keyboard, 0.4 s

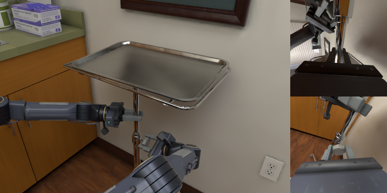R 2 649 731, -68 30 67, 50 -48 72, 41. L -20 538 753, 99 0 -14, 14 0 99, 20. Camera 1269, 0 51 86, 100 0 0

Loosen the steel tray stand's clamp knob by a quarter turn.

R> d1 i2 l2 x10 L> x20
